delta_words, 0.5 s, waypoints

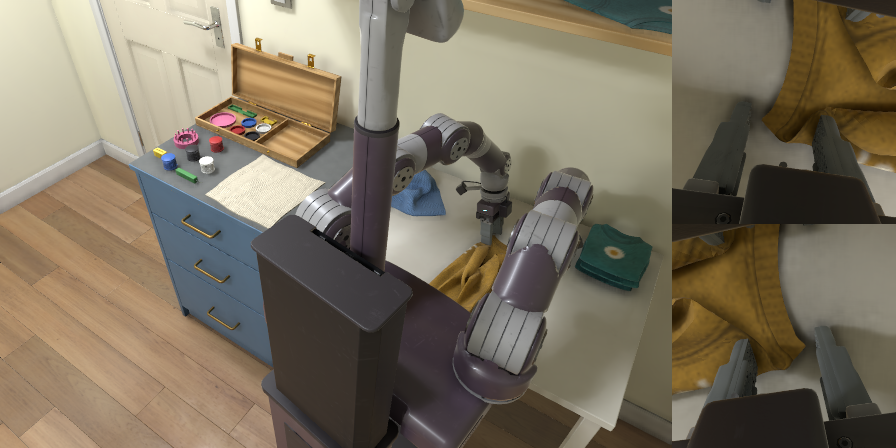R 507 974 941, -18 98 10, 66 4 75, 46. L 435 974 1006, 13 98 -16, -66 -3 -75, 49. Base. Camera 1751, 0 68 73, 100 0 0

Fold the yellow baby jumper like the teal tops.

R left 3 down 4 near 3 tipaway 0 close 17 L left 3 down 2 near 3 tipaway 0 close 17 B500500500
